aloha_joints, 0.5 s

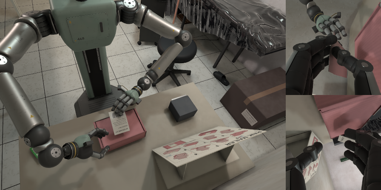R joints 104 26 -134 60 -5 68 -1, 669 -92 140, -18 76 -63, -97 -2 25, 40, tips 0 -29 145, 23 28 146, 0 28 146, -23 27 146. L joints 72 52 -115 116 36 0 68, 554 7 158, 55 -84 6, -4 -10 -99, 0, tips 0 5 143, 23 -3 144, 0 -8 147, -23 -5 146. Torso joints 656. Base. Camera 970 -94 898, -51 28 -81, 39 92 7
[1.258, 0.907, -2.004, 2.029, 0.630, -0.008, 1.187, 0.00, 0.000, 0.005, 0.143, 0.023, -0.003, 0.144, 0.000, -0.008, 0.147, -0.023, -0.005, 0.146, 1.811, 0.452, -2.335, 1.051, -0.090, 1.184, -0.026, 0.32, 0.000, -0.029, 0.145, 0.023, 0.028, 0.146, 0.000, 0.028, 0.146, -0.023, 0.027, 0.146, 0.656, 0.000, 0.000, 0.000]

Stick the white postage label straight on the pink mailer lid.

[1.238, 0.854, -1.982, 2.017, 0.635, -0.051, 1.177, 0.00, 0.000, -0.003, 0.140, 0.023, -0.002, 0.144, 0.000, 0.006, 0.141, -0.023, -0.004, 0.146, 1.811, 0.453, -2.335, 1.051, -0.089, 1.185, -0.026, 0.32, 0.000, -0.029, 0.145, 0.023, 0.028, 0.146, 0.000, 0.028, 0.146, -0.023, 0.028, 0.147, 0.656, 0.000, 0.000, 0.000]
